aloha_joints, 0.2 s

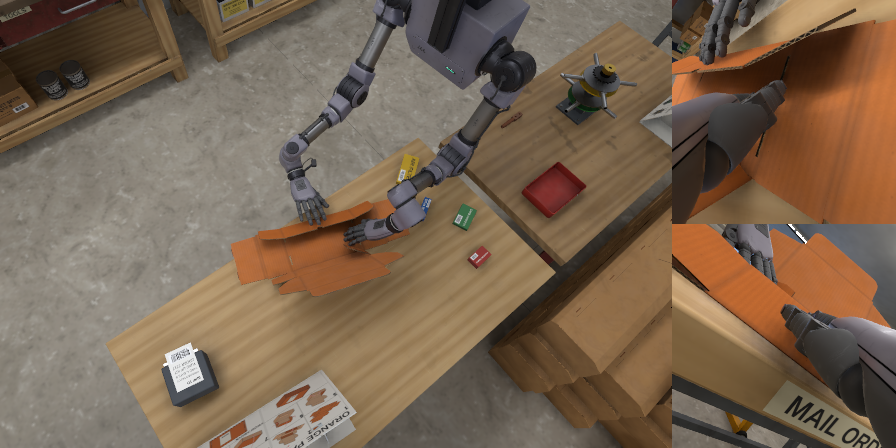R joints 31 -4 54 69 -66 -88, 604 -12 768, 22 53 -82, 29 77 57, 29, tips 56 104 74, 30 143 97, 5 154 102, -20 145 97, -45 124 83. L joints 16 -1 97 18 -89 -62, 532 228 806, 12 24 -96, -48 86 15, 29, tips 56 -104 74, 30 -142 98, 5 -153 102, -20 -145 97, -44 -121 86. Torso joints 440. Base. Camera 1093 516 2190, -33 -28 -90, -72 69 5
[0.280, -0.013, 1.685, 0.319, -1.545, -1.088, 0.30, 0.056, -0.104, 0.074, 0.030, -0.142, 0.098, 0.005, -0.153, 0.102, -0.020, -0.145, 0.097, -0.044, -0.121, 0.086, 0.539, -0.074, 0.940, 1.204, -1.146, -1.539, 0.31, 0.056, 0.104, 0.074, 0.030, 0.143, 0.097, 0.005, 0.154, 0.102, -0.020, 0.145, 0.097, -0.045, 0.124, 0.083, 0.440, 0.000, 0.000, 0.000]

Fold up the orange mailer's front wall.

[0.283, -0.040, 1.653, 0.245, -1.565, -1.114, 0.14, 0.056, -0.104, 0.074, 0.029, -0.140, 0.100, 0.005, -0.147, 0.109, -0.020, -0.145, 0.097, -0.044, -0.122, 0.085, 0.534, -0.087, 0.947, 1.132, -1.148, -1.499, 0.15, 0.055, 0.104, 0.074, 0.030, 0.143, 0.098, 0.005, 0.133, 0.119, -0.020, 0.145, 0.097, -0.045, 0.124, 0.083, 0.439, 0.000, 0.000, 0.000]
